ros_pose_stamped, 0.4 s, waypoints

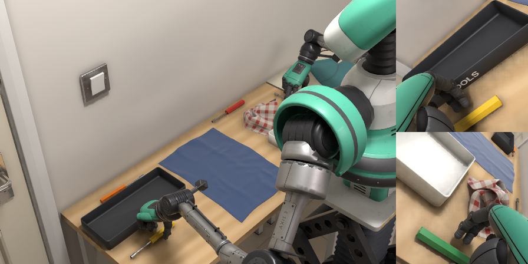R 498 -375 25, 0 0 -100, -5 100 0, 35, tips 15 22 124, 24 72 125, 6 72 125, -10 40 66, -21 39 60. L 379 374 26, 0 0 -100, -100 -3 0, 34, tips 15 -22 124, 24 -72 125, 6 -72 125, -10 -40 66, -21 -39 59. Base. Camera -501 1024 1227, 58 -53 -62, -69 -72 -3
right_pose: {position: {x: 0.4980, y: -0.3752, z: 0.0249}, orientation: {x: -0.027, y: 1.000, z: -0.001, w: 0.000}}
right_gripper: {position: 0.0345}
right_thumb: {thumb_x: 0.0151, thumb_y: 0.0222, thumb_z: 0.1241}
right_index: {index_x: 0.0236, index_y: 0.0715, index_z: 0.1252}
right_middle: {middle_x: 0.0060, middle_y: 0.0718, middle_z: 0.1250}
right_ring: {ring_x: -0.0099, ring_y: 0.0399, ring_z: 0.0661}
right_little: {little_x: -0.0211, little_y: 0.0391, little_z: 0.0596}
left_pose: {position: {x: 0.3788, y: 0.3739, z: 0.0261}, orientation: {x: -0.717, y: 0.697, z: -0.002, w: 0.001}}
left_gripper: {position: 0.0344}
left_thumb: {thumb_x: 0.0151, thumb_y: -0.0222, thumb_z: 0.1244}
left_index: {index_x: 0.0236, index_y: -0.0716, index_z: 0.1252}
left_middle: {middle_x: 0.0060, middle_y: -0.0717, middle_z: 0.1252}
left_ring: {ring_x: -0.0099, ring_y: -0.0402, ring_z: 0.0658}
left_little: {little_x: -0.0215, little_y: -0.0391, little_z: 0.0595}
base: {forward: 0.0000, left: 0.0000, turn_left: 0.000}

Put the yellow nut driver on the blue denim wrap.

right_pose: {position: {x: 0.4976, y: -0.3752, z: 0.0175}, orientation: {x: -0.027, y: 1.000, z: -0.001, w: 0.000}}
right_gripper: {position: 0.0342}
right_thumb: {thumb_x: 0.0152, thumb_y: 0.0216, thumb_z: 0.1244}
right_index: {index_x: 0.0236, index_y: 0.0716, index_z: 0.1251}
right_middle: {middle_x: 0.0060, middle_y: 0.0719, middle_z: 0.1249}
right_ring: {ring_x: -0.0100, ring_y: 0.0399, ring_z: 0.0661}
right_little: {little_x: -0.0214, little_y: 0.0391, little_z: 0.0590}
left_pose: {position: {x: 0.3787, y: 0.3734, z: 0.0128}, orientation: {x: -0.718, y: 0.696, z: -0.002, w: 0.002}}
left_gripper: {position: 0.0338}
left_thumb: {thumb_x: 0.0152, thumb_y: -0.0221, thumb_z: 0.1244}
left_middle: {middle_x: 0.0068, middle_y: -0.0714, middle_z: 0.1253}
left_ring: {ring_x: -0.0100, ring_y: -0.0403, ring_z: 0.0655}
left_little: {little_x: -0.0211, little_y: -0.0391, little_z: 0.0602}
base: {forward: 0.0001, left: 0.0000, turn_left: 0.000}
